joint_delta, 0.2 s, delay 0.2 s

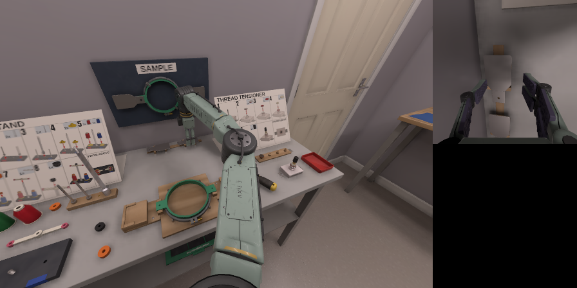R joints 8 100 -85 53 93 -92 -72, 885 231 41, 13 7 -99, -87 -46 -15, 69. Torso joints 595. Base. Camera 243 10 480, 80 9 -59, 11 -99 0

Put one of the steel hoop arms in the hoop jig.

R498499496499497507501500 B500500500
